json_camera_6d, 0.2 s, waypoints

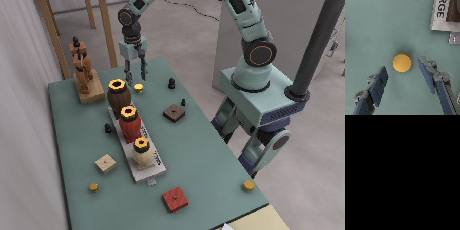R -150 -154 1154, 1 72 70, -73 48 -49, 60. Base. Camera 1673, 0 -71 -70
{"arm": {"position": [-0.150, -0.154, 1.154], "rotation": [0.686, 0.505, -0.523, -0.727, 0.483, -0.488], "gripper": 0.060}, "base": [0.000, 0.000, 0.000]}

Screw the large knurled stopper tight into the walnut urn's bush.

{"arm": {"position": [-0.149, -0.137, 1.172], "rotation": [0.689, 0.504, -0.521, -0.725, 0.485, -0.490], "gripper": 0.059}, "base": [0.001, 0.000, 0.001]}
